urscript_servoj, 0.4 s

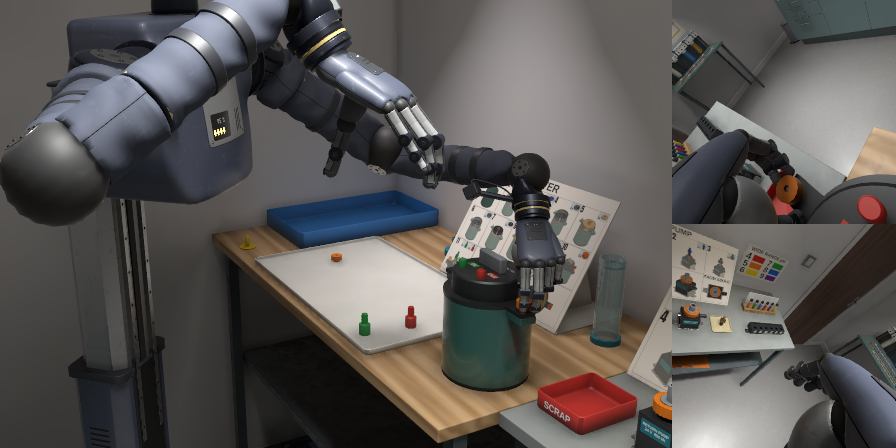R joints 75 68 -43 129 -105 99 -127, 448 -277 1362, 0 0 -100, 100 0 0, 96, tips 15 -12 123, 21 106 124, 4 106 125, -13 107 122, -28 104 102. L joints 45 32 -45 73 79 -69 -53, 585 173 1035, 0 1 -100, -29 96 1, 33, tips 15 -23 124, 24 -71 125, 6 -70 125, -10 -41 65, -21 -39 60. Torso joints 924. Base. Camera 667 -1116 1578, -29 91 -31, 95 31 -1
servoj([1.3025, 1.1829, -0.7479, 2.2544, -1.8409, 1.7203, -2.2252]) # right
rq_move(0) # right
set_thumb([0.015, -0.012, 0.123]) # right
set_index([0.021, 0.106, 0.124]) # right
set_middle([0.004, 0.106, 0.125]) # right
set_ring([-0.013, 0.107, 0.122]) # right
set_little([-0.028, 0.104, 0.102]) # right
servoj([0.7796, 0.5662, -0.7868, 1.2769, 1.3727, -1.2010, -0.9287]) # left
rq_move(169) # left
set_thumb([0.015, -0.023, 0.124]) # left
set_index([0.024, -0.071, 0.125]) # left
set_middle([0.006, -0.070, 0.125]) # left
set_ring([-0.010, -0.041, 0.065]) # left
set_little([-0.021, -0.039, 0.060]) # left
set_torso([0.924])
set_base([0.000, 0.000, 0.0000])

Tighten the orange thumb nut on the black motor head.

servoj([1.3044, 1.1831, -0.7469, 2.2548, -1.8395, 1.7223, -2.2252]) # right
servoj([0.5770, 0.5801, -0.6893, 1.6142, 0.7236, -1.0905, 0.1130]) # left
set_middle([0.006, -0.071, 0.125]) # left
set_little([-0.021, -0.039, 0.059]) # left
set_base([0.000, 0.000, 0.0003])
